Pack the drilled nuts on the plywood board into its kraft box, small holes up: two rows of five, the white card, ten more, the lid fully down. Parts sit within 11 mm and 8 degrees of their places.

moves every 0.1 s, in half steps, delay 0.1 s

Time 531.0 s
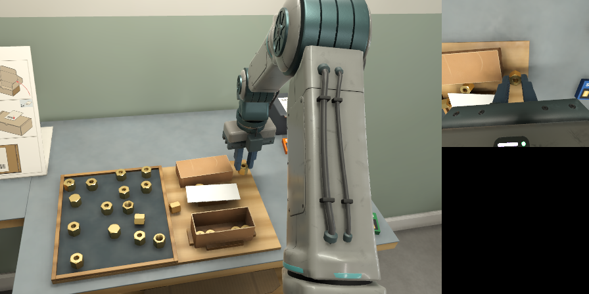C540 R528665426501600501596499529021e533548362

R475474397498504501500
R474476395498504501500
R474476395498504501500
R474476395500504500500
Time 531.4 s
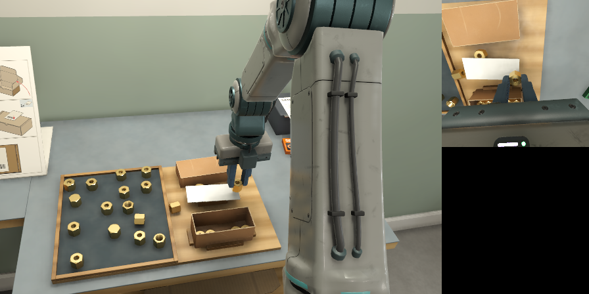C540 R522659402500600501597499525021e529532346

R475476397498504501500
R479486410498504501500
R484502434
R490510461
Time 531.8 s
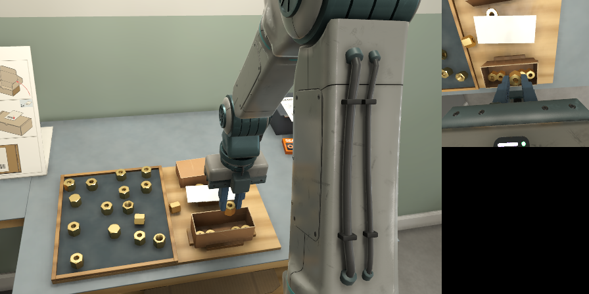C540 R517656385500600501597500523021e527525336

R495508485
hold
hold
hold
R500520500
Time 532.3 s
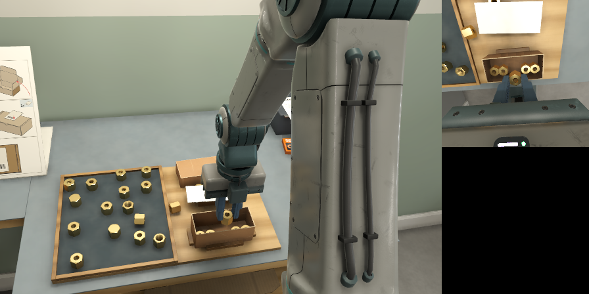C540 R516657382500600500597500523021e526524334

R501542498
R501550498
R501542498
R501532498
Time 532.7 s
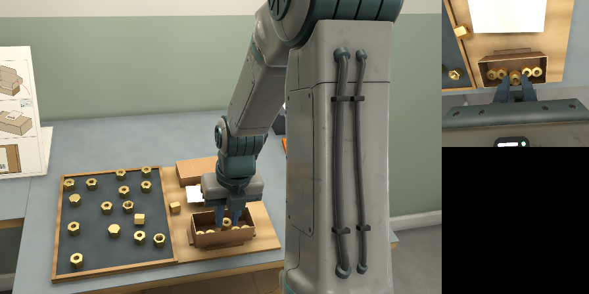C540 R517665382500600500597500523021e525529341

R502524499
R502514499
hold
hold
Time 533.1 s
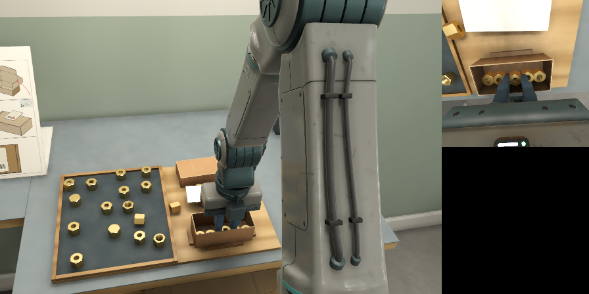C540 R517669381500600500597500523021e525531344

hold
R500500500500500500510
hold
hold
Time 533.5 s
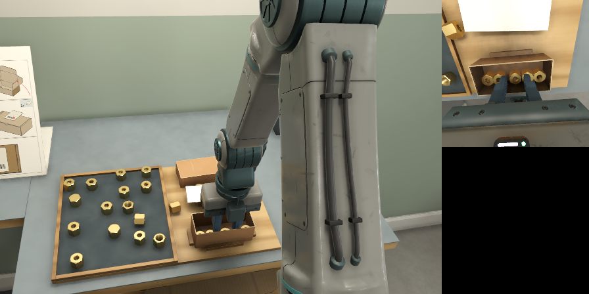C540 R517669381500600500597500523031e525531344

hold
R500488500
R498468501
R479456498
R446462493
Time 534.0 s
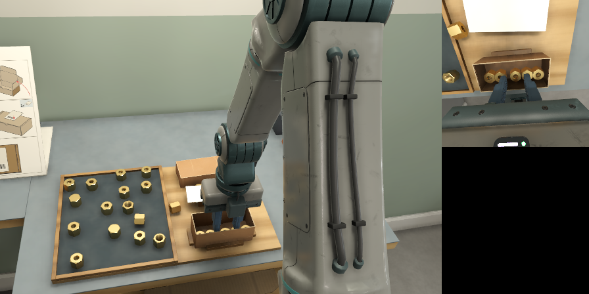C540 R517665381500600500597500523031e525529342

R418476491
R405492491500502500500
R401502490
R398506489
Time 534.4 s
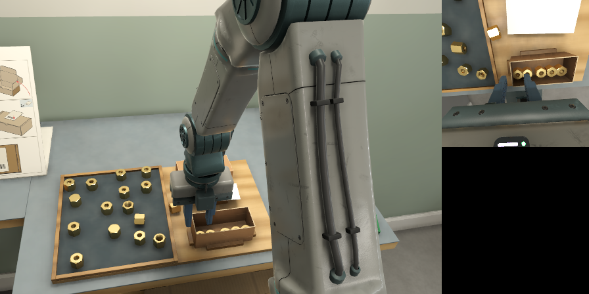C540 R500661380500600500598500522031e517527336

R398506489
R402506488
R415510490
R439520493
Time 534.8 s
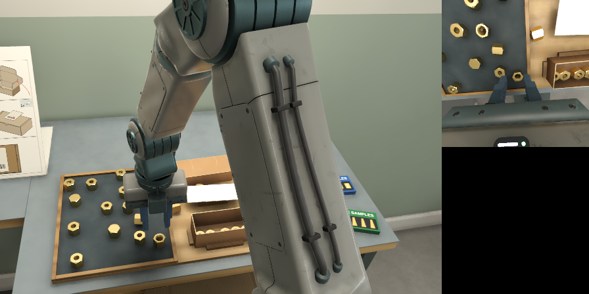C540 R477663377500600500598499522031e503531335

R468522497
R489512499
hold
hold
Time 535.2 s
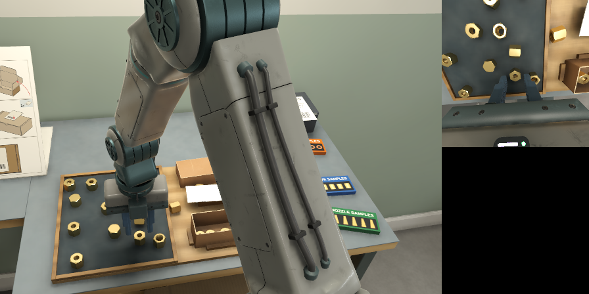C540 R473666377500600501598500522031e500533337

R500500500
R500502500
R500510500
R500520500
R500524500
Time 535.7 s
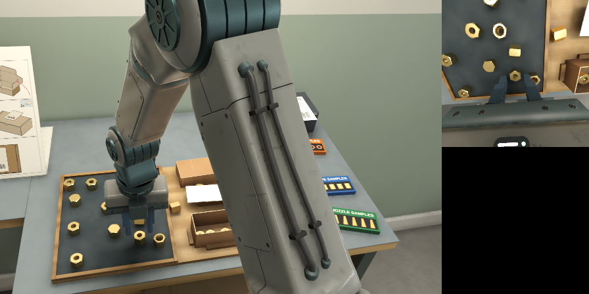C540 R473666377500600501598500522031e499533337

R500522500
R500512500
hold
hold
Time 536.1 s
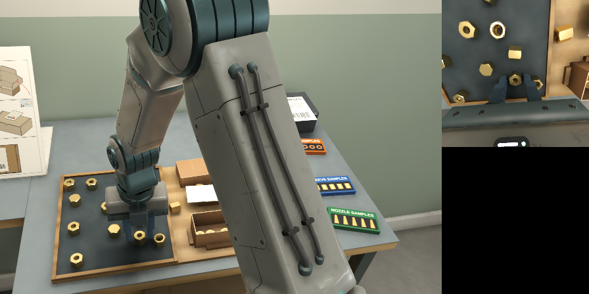C540 R473671377500600500598500522031e498536339

R500500500500500500485
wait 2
R500500500500500500492
R502496499500500500491
R502474499
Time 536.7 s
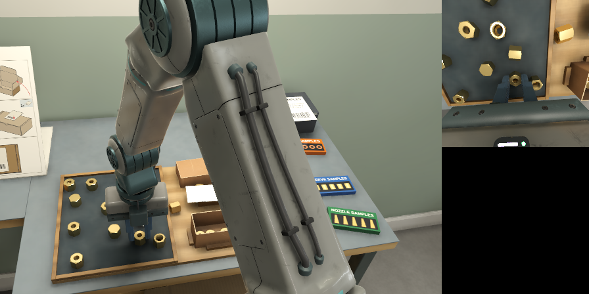C540 R473671377500600501598500522021e498536339

R511450503
R538440509
R570446516
R595466523
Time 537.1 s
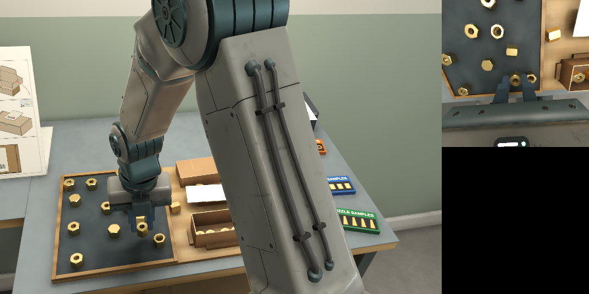C540 R476662378500600501598500522021e503531335

R608484526
R615496528
R615496528
R613498526
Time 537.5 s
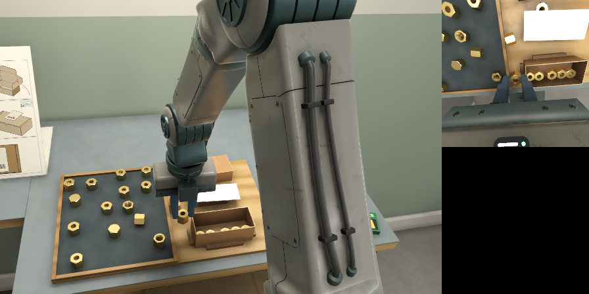C540 R497658383500600500598500522021e516527335

R608498526
R588498521
R563498516
R532498509
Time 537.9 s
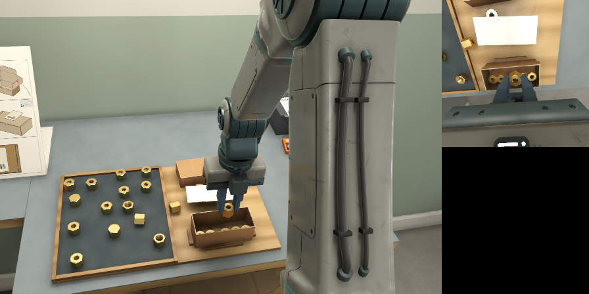C540 R519657388500600500598500522021e527526337

hold
hold
hold
hold
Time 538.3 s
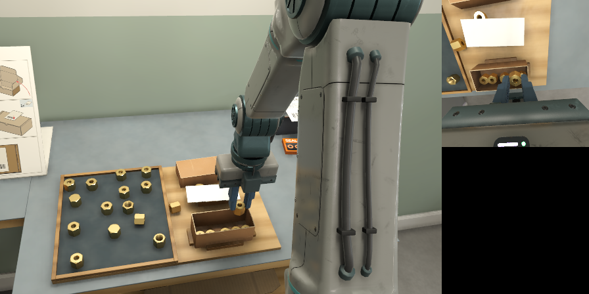C540 R523657389500600500598500522021e529526338

R500516500500498500500
R501534502
R499544502
R499540504
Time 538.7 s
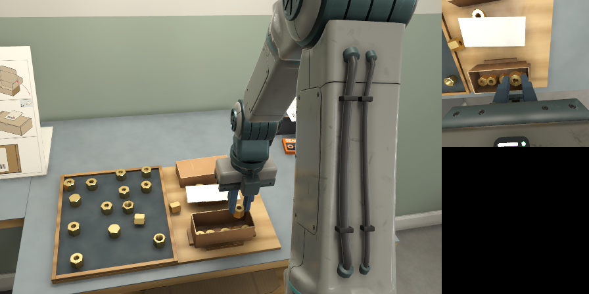C540 R523660389500600500597500523021e529528340

R499532502
R500526500
R500522500
R500518500
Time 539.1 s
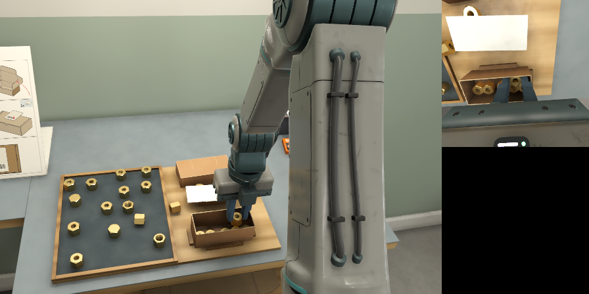C540 R523668389500600500597500523021e528533347

R500510500
hold
hold
hold
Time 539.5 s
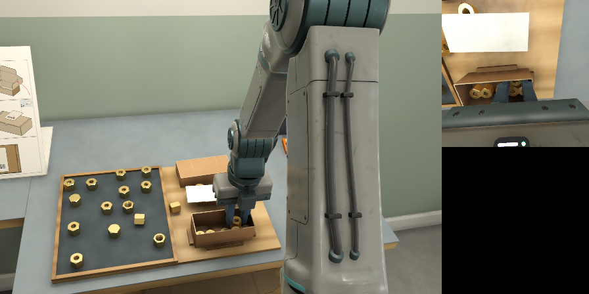C540 R523670389500600500597500523021e528534348

R500500500500500500510
R500500500500500500504
hold
hold
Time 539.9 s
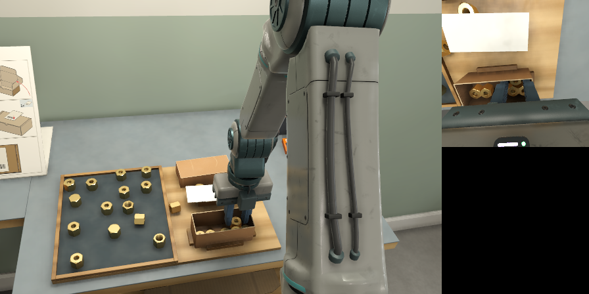C540 R523670389500600500597500523025e528534348

R500496500
R498474499
R496448499
R486430502500498500500
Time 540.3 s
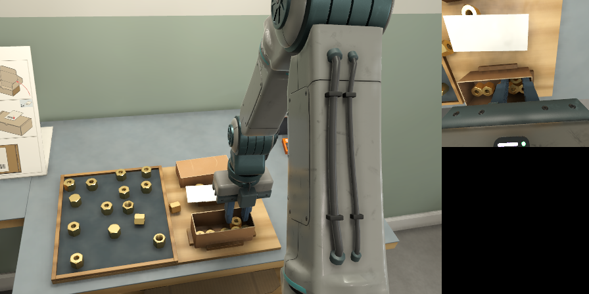C540 R522665389500600500597500523025e528531344

R470432511500494500500
R439464527500488500500
R412500539499482498500
R397522546499478498500
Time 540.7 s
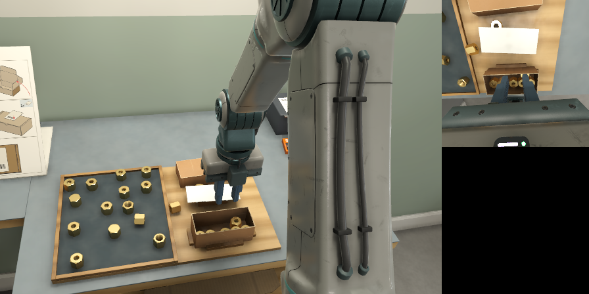C540 R511657394501600501595499531025e523529341

R395524547500478500500
R397522546501478502500
R397522548500478500500
R397522548500478500500
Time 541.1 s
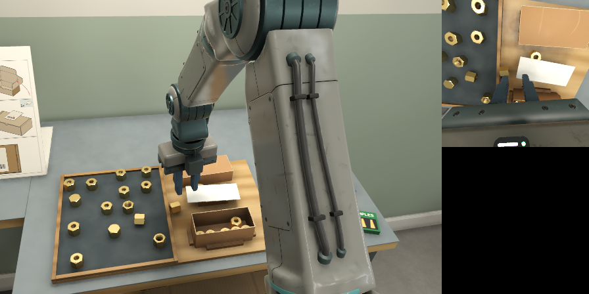C540 R492661403501600500590499544025e515536347

R401520545500480500500
R421516535501484502500
R443512526502488501500
R471506513
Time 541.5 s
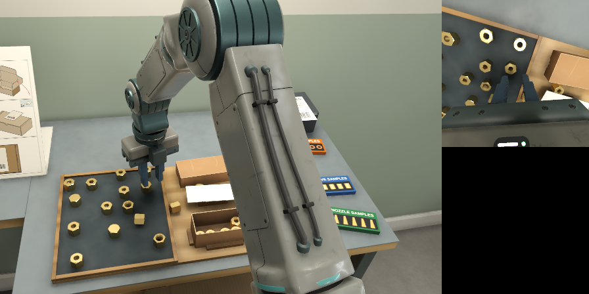C540 R474665412501600500583499555025e506546354

hold
hold
hold
hold
